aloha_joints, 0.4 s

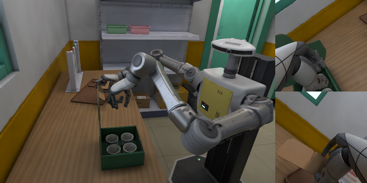R joints 44 94 -59 120 5 -44 96, 670 -439 90, 57 -8 -82, 82 -8 57, 31, tips 14 18 125, 17 82 126, 7 48 68, -11 46 60. L joints 85 32 -45 102 67 -99 65, 650 -29 195, -12 -8 -99, -96 28 9, 25, tips 15 -30 134, 25 -72 136, 6 -70 135, -10 -43 72. Torso joints 508. Base. Camera 863 694 619, -34 -84 -43, -93 36 4
[1.484, 0.560, -0.781, 1.774, 1.170, -1.723, 1.126, 0.24, 0.015, -0.030, 0.134, 0.025, -0.072, 0.136, 0.006, -0.070, 0.135, -0.010, -0.043, 0.072, 0.768, 1.635, -1.027, 2.103, 0.085, -0.763, 1.683, 0.30, 0.014, 0.018, 0.125, 0.017, 0.082, 0.126, 0.007, 0.048, 0.068, -0.011, 0.046, 0.060, 0.508, 0.000, 0.000, 0.000]

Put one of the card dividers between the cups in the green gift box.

[1.609, 0.341, -0.858, 1.485, 1.172, -1.714, 1.151, 0.17, 0.016, -0.037, 0.133, 0.025, -0.068, 0.135, 0.006, -0.067, 0.134, -0.011, -0.043, 0.069, 0.762, 1.436, -1.045, 2.222, -0.234, -1.060, 1.751, 0.15, 0.014, 0.028, 0.122, 0.018, 0.074, 0.125, 0.007, 0.048, 0.069, -0.011, 0.046, 0.060, 0.508, 0.000, 0.000, 0.000]
